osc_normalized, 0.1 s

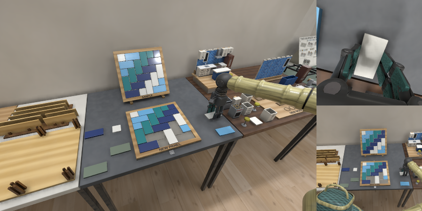R 721 -505 22, 0 0 -100, 99 14 0, 47. Base. Camera 134 -19 630, 76 -16 -63, -21 -98 0

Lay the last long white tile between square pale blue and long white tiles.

[0.000, 0.000, 0.037, 0.000, 0.000, -0.056, 0.33, 0.000, 0.000, 0.000]
